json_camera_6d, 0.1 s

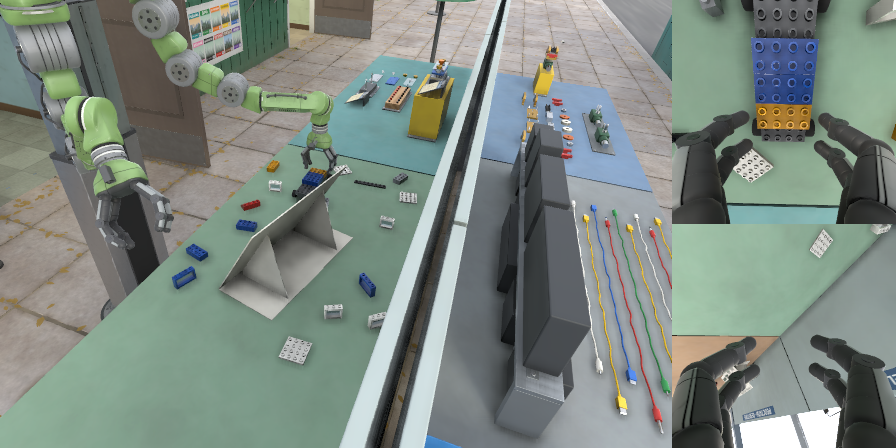R -373 19 805, 42 91 -5, 91 -42 5, 60, tips 18 -38 146, 18 38 147, -18 38 147, -18 -38 147. L -66 -226 1625, -4 79 61, -94 -24 25, 77, tips 18 46 146, 18 -47 147, -18 -46 147, -18 45 146. Base. Camera 880, 5 -79 -61
{"right": {"position": [-0.373, 0.019, 0.805], "rotation": [-0.025, 0.062, 0.998, 0.906, -0.420, 0.049], "gripper": 0.060, "thumb": [0.018, -0.038, 0.146], "index": [0.018, 0.038, 0.147], "middle": [-0.018, 0.038, 0.147], "ring": [-0.018, -0.038, 0.147]}, "left": {"position": [-0.066, -0.226, 1.625], "rotation": [-0.341, 0.565, -0.752, -0.939, -0.240, 0.246], "gripper": 0.077, "thumb": [0.018, 0.046, 0.146], "index": [0.018, -0.047, 0.147], "middle": [-0.018, -0.046, 0.147], "ring": [-0.018, 0.045, 0.146]}, "base": [0.000, 0.000, 0.000]}

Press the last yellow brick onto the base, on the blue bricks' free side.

{"right": {"position": [-0.374, 0.019, 0.805], "rotation": [-0.026, 0.061, 0.998, 0.907, -0.419, 0.049], "gripper": 0.060, "thumb": [0.018, -0.038, 0.147], "index": [0.018, 0.038, 0.147], "middle": [-0.018, 0.038, 0.147], "ring": [-0.018, -0.038, 0.147]}, "left": {"position": [-0.082, -0.255, 1.612], "rotation": [-0.466, 0.526, -0.711, -0.883, -0.319, 0.343], "gripper": 0.077, "thumb": [0.018, 0.048, 0.146], "index": [0.018, -0.048, 0.147], "middle": [-0.018, -0.048, 0.147], "ring": [-0.018, 0.047, 0.146]}, "base": [0.000, 0.000, 0.000]}
